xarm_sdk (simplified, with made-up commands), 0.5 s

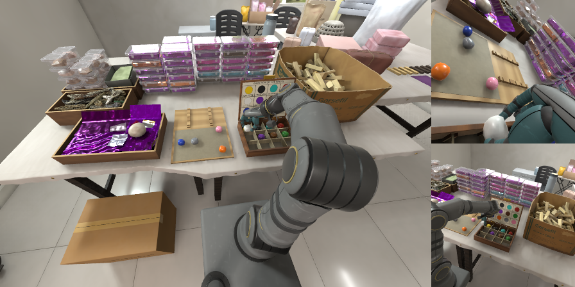R 435 -51 84, 1 0 -100, 72 70 1, 17, tips 13 19 104, 13 60 105, 5 37 53. Base. Camera 14 148 526, 62 -9 -78, -14 -99 0
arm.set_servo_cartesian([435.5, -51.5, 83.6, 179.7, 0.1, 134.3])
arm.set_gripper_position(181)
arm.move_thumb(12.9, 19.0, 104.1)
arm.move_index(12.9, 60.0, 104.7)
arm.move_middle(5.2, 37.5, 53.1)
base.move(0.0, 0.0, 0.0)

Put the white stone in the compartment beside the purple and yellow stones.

arm.set_servo_cartesian([428.0, -70.4, 70.9, 180.0, 0.0, 134.3])
arm.set_gripper_position(19)
arm.move_thumb(13.0, 26.0, 102.6)
arm.move_index(13.7, 53.1, 103.3)
arm.move_middle(5.2, 37.0, 53.4)
base.move(-0.1, 0.0, 0.0)
